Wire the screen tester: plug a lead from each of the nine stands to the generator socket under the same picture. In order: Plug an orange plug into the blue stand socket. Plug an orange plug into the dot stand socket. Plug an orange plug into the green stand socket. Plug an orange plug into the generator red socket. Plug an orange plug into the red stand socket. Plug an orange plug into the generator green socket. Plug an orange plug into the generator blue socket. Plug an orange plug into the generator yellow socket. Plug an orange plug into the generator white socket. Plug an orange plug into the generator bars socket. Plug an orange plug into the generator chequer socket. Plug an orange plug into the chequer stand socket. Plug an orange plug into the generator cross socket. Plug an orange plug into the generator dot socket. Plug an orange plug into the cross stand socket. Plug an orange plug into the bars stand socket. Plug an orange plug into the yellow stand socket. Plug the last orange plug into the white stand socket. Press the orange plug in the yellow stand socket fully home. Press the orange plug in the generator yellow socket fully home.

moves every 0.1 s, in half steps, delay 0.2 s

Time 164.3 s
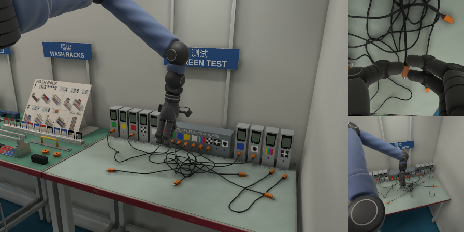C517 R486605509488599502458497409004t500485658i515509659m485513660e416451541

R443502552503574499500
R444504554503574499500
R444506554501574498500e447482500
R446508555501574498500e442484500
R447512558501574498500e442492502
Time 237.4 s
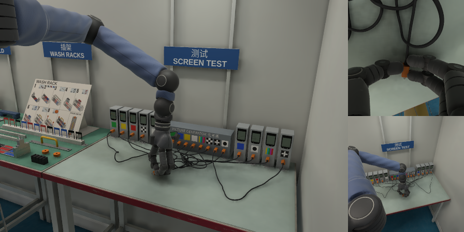C517 R483630487493599488553493415005t500485659i515511659m485513660e407495548

R494450504500514500500
R492442510503528499500
R486440521503548499500
R483440530502564501500
R478446539502570501500e505424493
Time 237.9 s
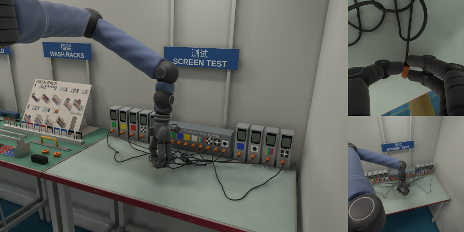C517 R482619489492599490539494408005t500485659i515511659m485513660e406483548

R474454544502572501500e498428493
R472464549502572501500e492438493
R471472556502572501500e483446494
R472480560503572499500e477454494
R471486562503572499500e474462495
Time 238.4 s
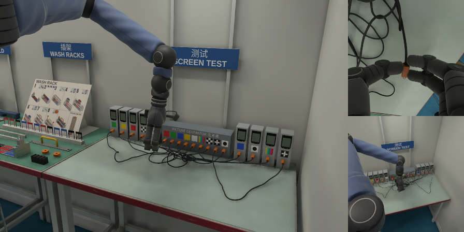C517 R475607502487599499474495404005t500485659i515511659m485513660e404464546

R473494563503572499500e474474497
R475500563501572498500e469480497
R477506564501572498500
R479510565501572496500
R483516564501574496500
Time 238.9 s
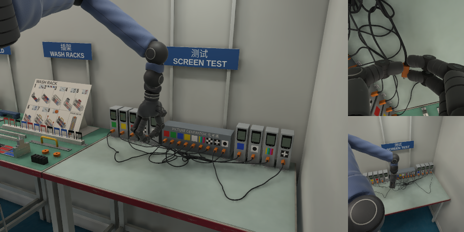C517 R469606520490599508419497441005t500485659i515510659m485513660e395455545

R486518563501574496500
R491524561501572496500e470506502
R493528561501570496500e476510502
R498530559501560498500
R502532554501544498500
